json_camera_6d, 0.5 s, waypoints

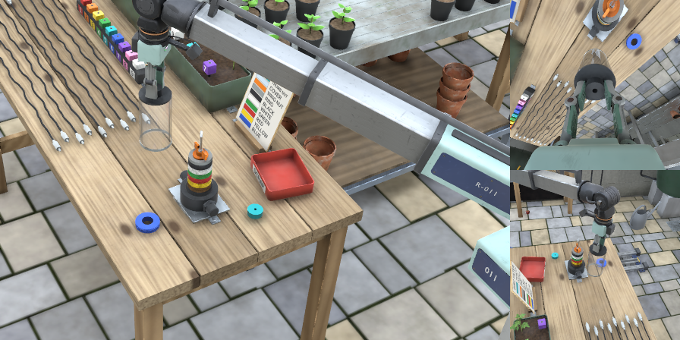R -224 -186 1902, -7 74 67, -28 63 -73, 31. Base. Camera 1421, 7 -74 -67
{"arm": {"position": [-0.224, -0.186, 1.902], "rotation": [0.958, 0.235, -0.162, -0.277, 0.628, -0.727], "gripper": 0.031}, "base": [0.000, 0.000, 0.000]}

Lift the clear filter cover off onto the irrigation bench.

{"arm": {"position": [-0.259, -0.117, 1.983], "rotation": [0.819, 0.428, -0.382, -0.568, 0.521, -0.637], "gripper": 0.001}, "base": [0.000, 0.000, 0.000]}
